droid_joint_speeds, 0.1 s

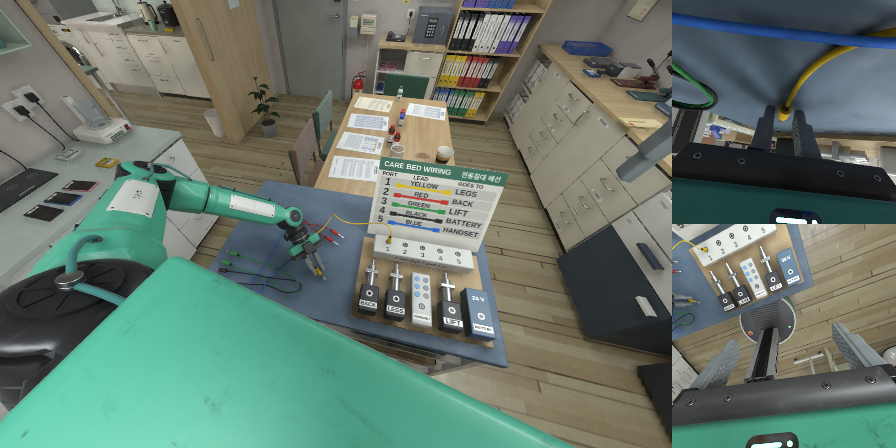R joints 145 51 -113 113 -51 98 -122, 438 -245 588, 0 0 -100, 0 -100 0, 110. L joints 62 55 -108 93 127 -50 72, 426 237 18, -32 -63 -71, 89 -45 -1, 22. Torso joints 830. Base. Head 24 52. Camera 124 31 744, 56 25 -79, 41 -91 0

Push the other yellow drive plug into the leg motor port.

[-0.01, -0.01, 0.00, -0.01, 0.00, 0.00, 0.00, 0.00, -0.02, -0.02, 0.01, -0.04, 0.02, -0.01, -0.03, 0.80, 0.000, 0.000, 0.000, 0.00, 0.00, 0.00]
